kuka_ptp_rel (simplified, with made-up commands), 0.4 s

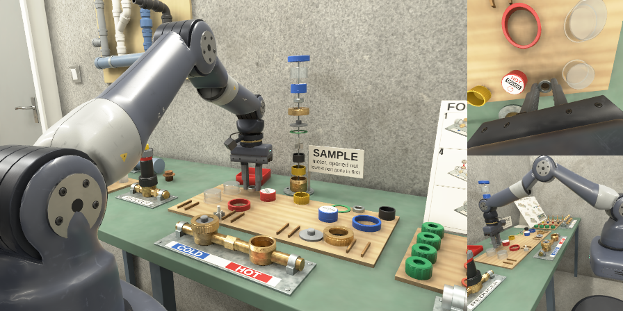R joints -11 67 42 0 72 2, 680 125 35, -1 0 -100, -16 99 0, 27. Torso joints 466. Base. Camera -89 -372 340, 79 57 -23, 58 -81 -4

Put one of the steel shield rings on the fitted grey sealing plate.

PTP_REL {A1 0.13, A2 -15.85, A3 26.11, A4 -0.07, A5 -10.35, A6 1.97}
GRIP(16.8)
